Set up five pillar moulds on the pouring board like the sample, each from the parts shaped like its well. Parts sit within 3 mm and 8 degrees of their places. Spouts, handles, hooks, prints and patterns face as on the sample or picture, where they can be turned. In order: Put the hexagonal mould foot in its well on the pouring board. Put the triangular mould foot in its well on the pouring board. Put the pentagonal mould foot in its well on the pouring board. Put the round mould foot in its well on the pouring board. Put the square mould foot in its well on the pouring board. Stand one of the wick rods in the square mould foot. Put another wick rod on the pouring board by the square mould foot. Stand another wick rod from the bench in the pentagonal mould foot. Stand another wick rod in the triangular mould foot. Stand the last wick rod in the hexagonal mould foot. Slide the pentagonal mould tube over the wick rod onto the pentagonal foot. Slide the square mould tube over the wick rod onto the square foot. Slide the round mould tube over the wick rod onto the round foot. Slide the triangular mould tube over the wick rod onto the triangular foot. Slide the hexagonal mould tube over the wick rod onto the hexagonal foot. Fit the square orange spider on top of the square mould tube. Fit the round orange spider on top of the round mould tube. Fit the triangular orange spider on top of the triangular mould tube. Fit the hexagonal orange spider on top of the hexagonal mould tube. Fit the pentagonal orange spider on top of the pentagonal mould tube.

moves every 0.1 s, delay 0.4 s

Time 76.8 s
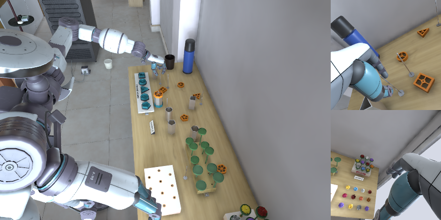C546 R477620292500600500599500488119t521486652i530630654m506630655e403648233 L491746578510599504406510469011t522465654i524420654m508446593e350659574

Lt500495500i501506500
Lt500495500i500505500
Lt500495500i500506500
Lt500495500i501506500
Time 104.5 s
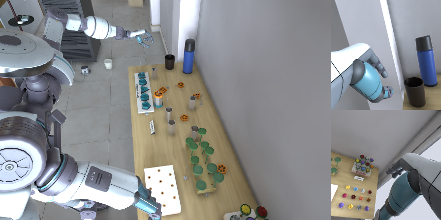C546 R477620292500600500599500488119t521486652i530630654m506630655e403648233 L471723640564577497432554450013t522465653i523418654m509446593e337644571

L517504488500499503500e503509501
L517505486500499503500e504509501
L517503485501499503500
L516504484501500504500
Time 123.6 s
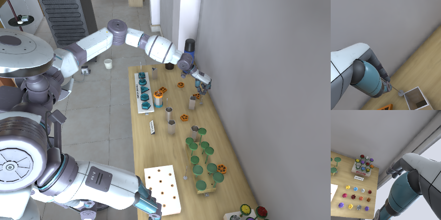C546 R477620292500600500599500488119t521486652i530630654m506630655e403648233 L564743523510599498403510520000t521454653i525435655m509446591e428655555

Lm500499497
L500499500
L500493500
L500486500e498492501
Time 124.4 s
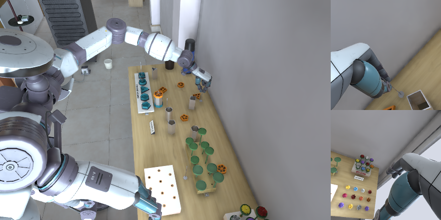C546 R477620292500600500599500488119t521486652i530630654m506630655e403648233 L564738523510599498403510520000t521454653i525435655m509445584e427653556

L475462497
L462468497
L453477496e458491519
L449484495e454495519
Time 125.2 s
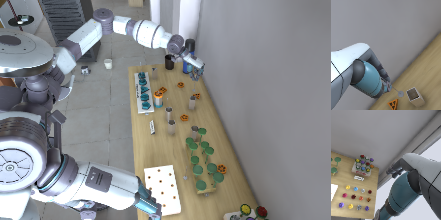C546 R477620292500600500599500488119t521486652i530630654m506630655e403648233 L546713521511599499403511520000t521454653i525435655m509445584e410643564

L446496494499501500500e450513510
L445497494e450514508
L446497495e450515505
L446497495500500501500
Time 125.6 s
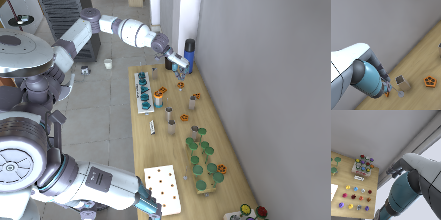C546 R477620292500600500599500488119t521486652i530630654m506630655e403648233 L523710519511599499403511520000t521454653i525435655m509445584e390644571

L446497495
L446501495
L447508495
L450516495e449522492
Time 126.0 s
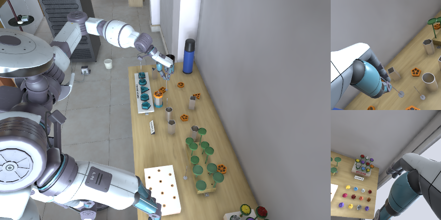C546 R477620292500600500599500488119t521486652i530630654m506630655e403648233 L501708517512599498403512520000t521454653i525435655m509445584e369650574

L461530496e460521492
L474540497
L487545498
L495543499500500500500
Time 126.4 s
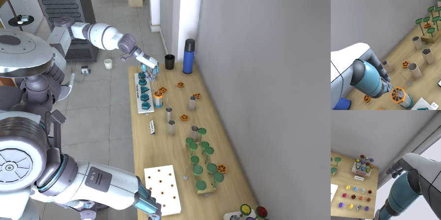C546 R477620292500600500599500488119t521486652i530630654m506630655e402648233 L478709514512599498403512520000t521454653i525435655m509445584e347658573

L499536500
L500528500
L500520500
L499514500
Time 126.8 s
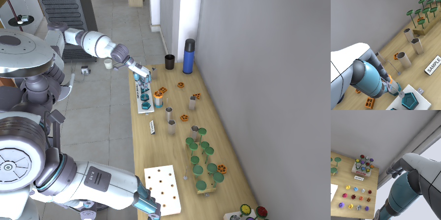C546 R477620292500600500599500488119t521486652i530630654m506630655e403648233 L468726513511599498403511520000t521454653i525435655m509445584e334664571

L500507500
hold
hold
hold
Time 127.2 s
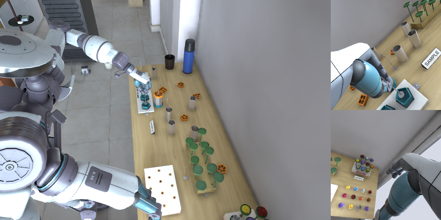C546 R477620292500600500599500488119t521486652i530630654m506630655e403648233 L468737513512599498403512520000t521454653i525435655m509445584e336663571

L500500500
L500501500500500501500
L500503500
L501504500
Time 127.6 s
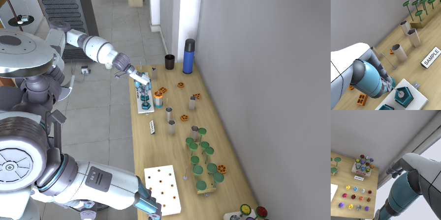C546 R477620292500600500599500488119t521486652i530630654m506630655e403648233 L468738513512599498403512520000t521454653i525435655m509445584e337663571

L500505500t502495499i500504499m500500499
L500506500
L500506500
L500505500
L500503500
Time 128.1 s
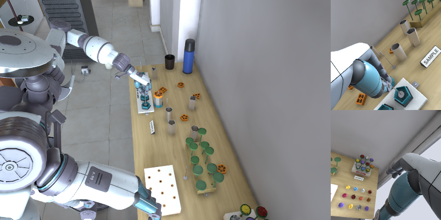C546 R477620292500600500599500488119t521486652i530630654m506630655e403648233 L468739513511599498403511520000t521454653i525435655m509445584e337662571

hold
hold
Lt501496499i500503499
Lt500499500i500501500
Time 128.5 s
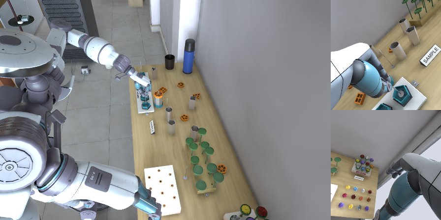C546 R477620292500600500599500488119t521486652i530630654m506630655e403648233 L468741513511599498403511520000t522455653i525436655m509445583e338662572

Lt500501500i500499500
hold
Li500499500
Lt501501500
Lt500503500i499497501
Lt500507500i499492500m500500503
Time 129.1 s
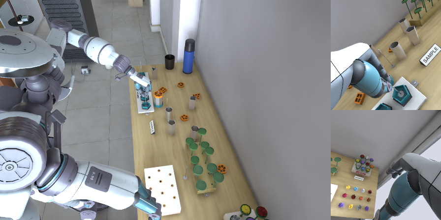C546 R477620292500600500599500488119t521486652i530630654m506630655e403648233 L468742513511599498403511520000t522456654i525435655m509445583e338662572

Lt500509500i498485501m500500506
Lm500500507
Lt500503500i500494499m500500506
Lt499499500i500501499m500500503
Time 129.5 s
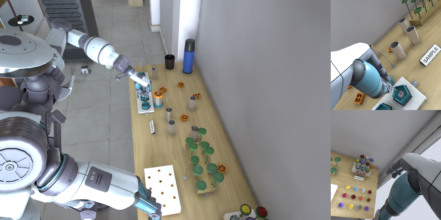C546 R477620292500600500599500488119t521486652i530630654m506630655e403648233 L468742513511599498403511520000t522457653i525433656m509445583e338662572

Lm500500502
Lt500497500
Lm500500501
hold
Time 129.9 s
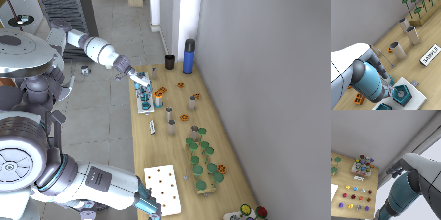C546 R477620292500600500599500488119t521486652i530630654m506630655e403648233 L468742513511599498403511520012t522465653i523420656m509445590e338662572

hold
L500490500
L500478501
L499466504
L497461511500498500500
L493467526499495501500
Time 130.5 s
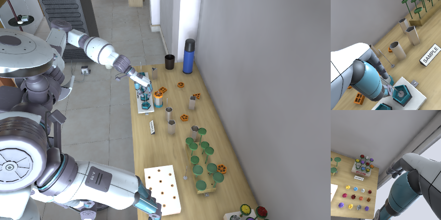C546 R477620292500600500599500488119t521486652i530630654m506630655e403648233 L468742513511599498403511520008t521462653i523422655m509446592e338662572

L489480542499492502500
L487491551498490502500e469509490
L487495553498489502500e472510490
L487497553499489502500e476509490
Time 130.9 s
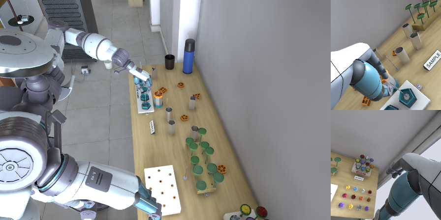C546 R477620292500600500599500488119t521486652i530630654m506630655e403648233 L468729515511599498402511519008t521462653i523422655m509446592e333663571

L487498552499490502500e479506491
L486500552499490502500e482506492
L486499552499490502500e484504492
L486499552498489502500e488502494
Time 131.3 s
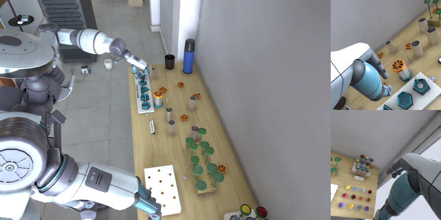C546 R477620292500600500599500488119t521486652i530630654m506630655e403648233 L463723535509600497401509505008t521462653i523422655m509446592e321666566

L486500553498489502500e491502495
L487498553499490502500e494502497
L487500552499490502500e494502497
L487501552499489501500e496500498
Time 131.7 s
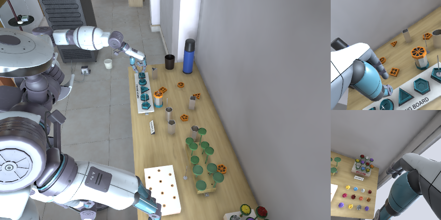C546 R477620292500600500599500488119t521486652i530630654m506630655e402648232 L457722557507600496401506491008t521462653i523422655m509446592e313668563

L486507552498489501500e498500499
L488513549499490501500e502501501
L489524544499492501500e504500502
L492537531499494501500e503500502
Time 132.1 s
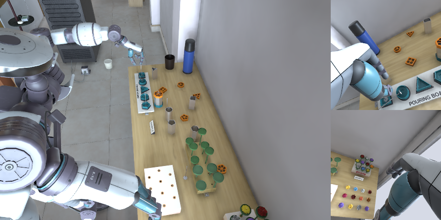C546 R477620292500600500599500488119t521486652i530630654m506630655e402648232 L451722579505600493403503475008t521462653i523422655m509446592e310669561

L495547519500496501500e505499503
L498550508e506500504
L499547502e506500504
L500538499e506500504
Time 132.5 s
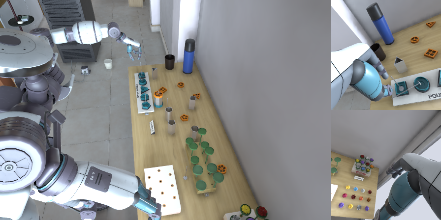C546 R477620292500600500599500488119t521486652i530630654m506630655e403648233 L446727600504599491408501462008t521462653i523422655m509446592e310669561

L500527499e505499503
L500514499e503501500
hold
hold
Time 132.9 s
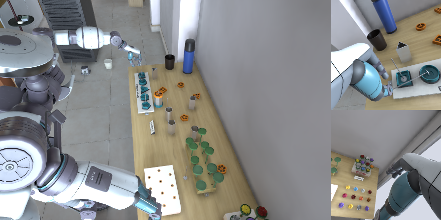C546 R477620292500600500599500488119t521486652i530630654m506630655e403648233 L444747605504599490409499459008t521462653i523422655m509446592e313669563

hold
L500505500500499500500
L501510500
L501511500
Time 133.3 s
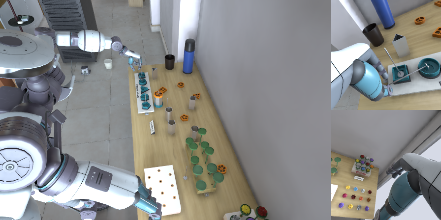C546 R477620292500600500599500488119t521486652i530630654m506630655e404648233 L444755605504599491409500459008t521462653i523422655m509446592e314669563

L501508499
L500507500
L500506500
L500504500
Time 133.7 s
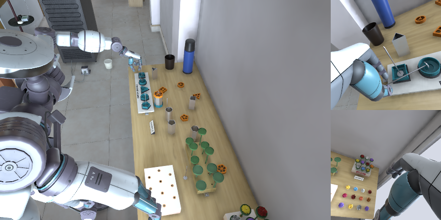C546 R477620292500600500599500488119t521486652i530630654m506630655e404648233 L444757605504600491409500458008t521462653i523422655m509446592e315669563

hold
hold
hold
L500501500t500499500i500502500
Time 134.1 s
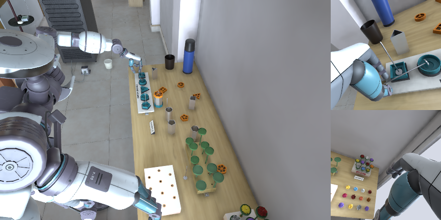C546 R477620292500600500599500488119t521486652i530630654m506630655e404648233 L444760605504599491409500458008t521462653i523422655m509446592e316668564

L500502500t500496499i501506499m500500499
Lt500499500i500503500m500500501
Lt500496500i501504500
Li501505500
Lt500496500i501506500
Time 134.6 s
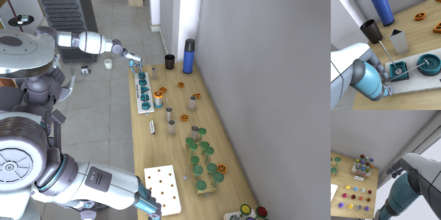C546 R477620292500600500599500488119t521486652i530630654m506630655e404648233 L444760604504599491409500458007t521462653i523423655m509446592e316668564

Lt500495500i501506500
Li501505500
Lt500496500i500504500
Lt499500500i500502500
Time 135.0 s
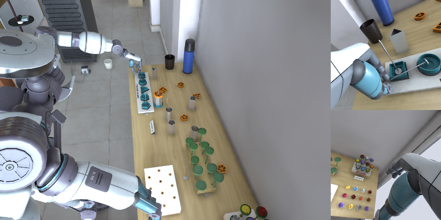C546 R477620292500600500599500488119t521486652i530630654m506630655e404648233 L444761605504599491409500458000t522458653i525429655m509446593e316668564

Lt500497499i500505498m500500498
Lt500495498i501505498m500501496
L497498499500497500500t501493498i501506498
L495495497500495500500i501505499m500500496
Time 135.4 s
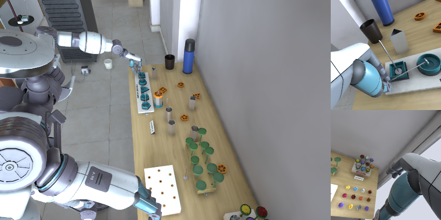C546 R477620292500600500599500488119t521486652i530630654m506630655e404648233 L444761605504599491409500458000t522454654i525433656m509446593e316668564

L492492495500492500500t501495499m500500496
L492489494500490500500m500500496e484505493
L492488493500489500500e484507492
L493489493500490500500m500499497
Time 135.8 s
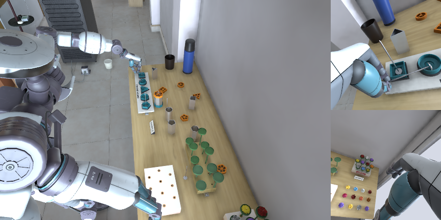C546 R477620292500600500599500488119t521486652i530630654m506630655e404648233 L444760604504600491411500455000t521453653i525434655m509446590e316668564

L494493494500492500500
L496494495500494500500
hold
hold
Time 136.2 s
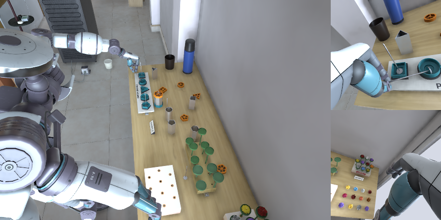C546 R477620292500600500599500488119t521486652i530630654m506630655e403648233 L440756602506599492418500443000t521454653i525435655m509446585e310670561

hold
L499497497500497500500
L498493493500494500500
L496488489501491501500
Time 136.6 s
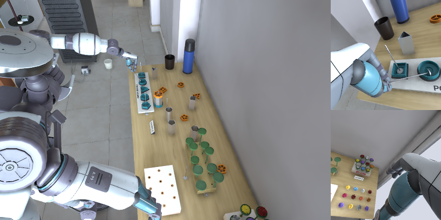C546 R477620292500600500599500488119t521486652i530630654m506630655e403648233 L439754600506599492422500437000t521454653i525435655m509445583e307671559

L497484486501488501500e493506494
L500480483501487501500e496506497
L504478482501488501500e501504500
L511478482501492502500e508501505
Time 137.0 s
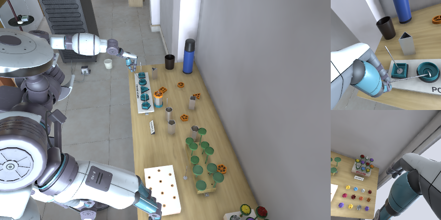C546 R477620292500600500599500488119t521486652i530630654m506630655e403648233 L438752598507600493426500433000t521454653i525435655m509445583e306672558

L516479483501496502500
L520482484501499502500
L523484483501500503500
L523488483501500503500
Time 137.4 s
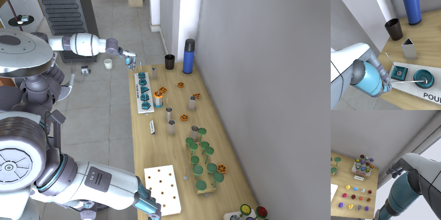C546 R477620292500600500599500488119t521486652i530630654m506630655e403648233 L439743591507600496439501421000t521454653i525435655m509445583e304674557

L523490482501500503500
L521494484501500502500
L519496486502500502500
L513499490e518496507
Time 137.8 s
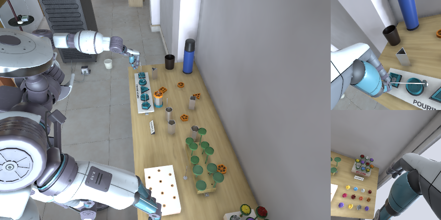C546 R477620292500600500599500488119t521486652i530630654m506630655e403648233 L447736584504600497441500420000t521454653i525435655m509445583e311672562

Re500501500 L509499493e512499504
L504500497e506502501
hold
L499502500
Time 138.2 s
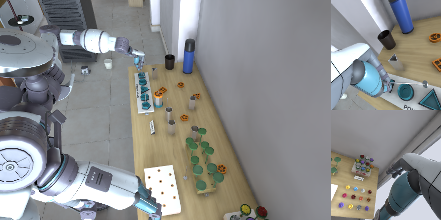C546 R477620292500600500599500488119t521486652i530630654m506630655e403648233 L456733578501600500441500419000t521454653i525435655m509445583e322667567

hold
hold
hold
L500500499503503501500
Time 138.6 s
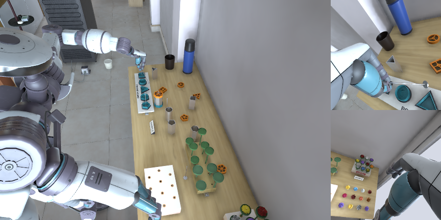C546 R477620292500600500599500488119t521486652i530630654m506630655e402647232 L457733577500600500441500419000t521454653i525435655m509445583e325667568

L500499498506507502500
L500498497509510502500
L501497497511511502500
L501497497512512503500
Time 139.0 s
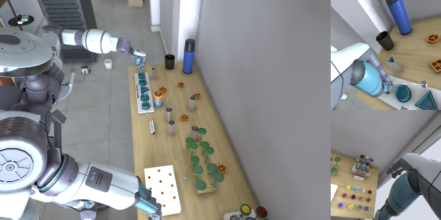C546 R477620292500600500599500488119t521486652i530630654m506630655e402647232 L457733577500600500440500420000t521454653i525435655m509445583e325667568

L501497497513513503500
L500497497513514503500
L500497497512513502500
L500496497512513502500e493501498
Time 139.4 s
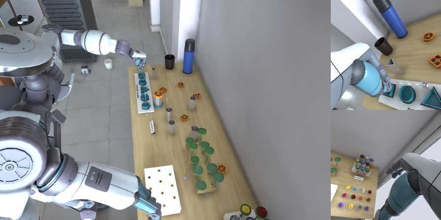C546 R477620292500600500599500488119t521486652i530630654m506630655e402647232 L457732576498599514429509430000t521454653i525435655m509445583e325666568

L499497497512513503500e493502497
L499498497513513503500
L500498497513513502500
L499501497512513503500
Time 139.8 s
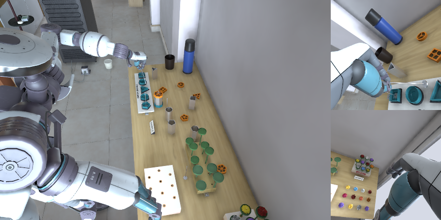C546 R477620292500600500599500488119t521486652i530630654m506630655e402647232 L458731576499595533417517447000t521454653i525435655m509445583e324665567

L499501497512513503500
L499503498512513502500e492502496
L499504498512513502500
L499504498512513503500
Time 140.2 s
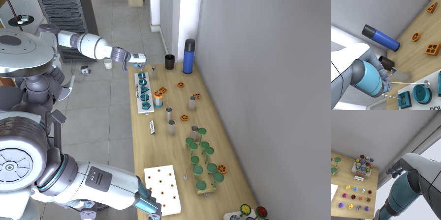C546 R477620292500600500599500488119t521486652i530630654m506630655e403648233 L458730575503587550408521468000t521454653i525435655m509445583e321666566

L499504498511512503500
L499505498509510502500
L499504499506507501500
L499502500503504500500
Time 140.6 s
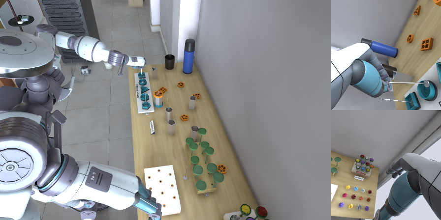C546 R477620292500600500599500488119t521486652i530630654m506630655e403648233 L458730575510577563403521490000t521454653i525435655m509445583e317665565

hold
hold
Lt502494499i500504499
L501500500501501500500
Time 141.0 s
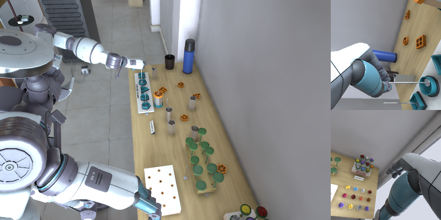C546 R477620292500600500599500488119t521486652i530630654m506630655e403648233 L458732575517569570402519505000t521454653i525435655m509445583e315664564

L500503500505503499500
L499505499509505498500
L499507499509505498500
L500507499507504498500e498506499
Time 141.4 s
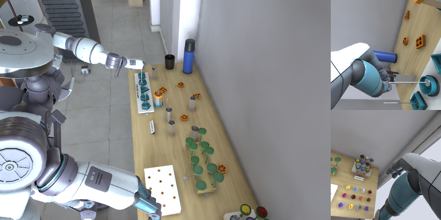C546 R477620292500600500599500488119t521486652i530630654m506630655e403648233 L458732575518569570402519506000t521454654i525435655m509445583e315664564

L500507500
L500506500
L500507500
L500504500500501500500e504496501
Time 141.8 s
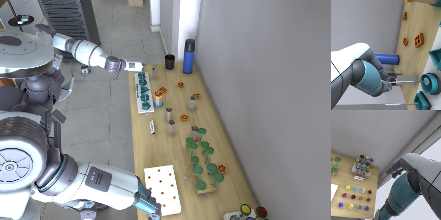C546 R477620292500600500599500488119t521486652i530630654m506630655e403648233 L458734575524560576403520515000t522453654i525435655m509445583e314665563

L500503500
hold
hold
L499499503
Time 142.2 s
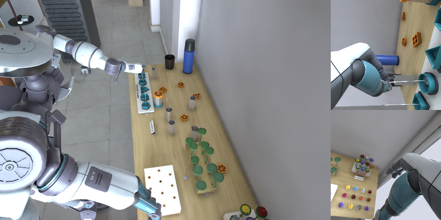C546 R477620292500600500599500488119t521486652i530630654m506630655e402648232 L458736575525558577403521516000t522453654i525435655m509445583e314666563

L498498504
L498498503
L499498501
L500498500
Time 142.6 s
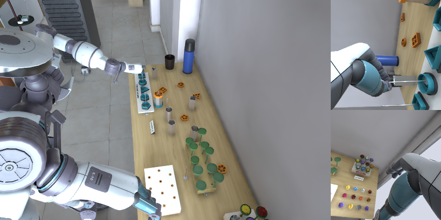C546 R477620292500600500599500488119t521486652i530630654m506630655e402648232 L458736574526558577404520517000t521453654i525435655m509445583e315665564

hold
hold
hold
hold
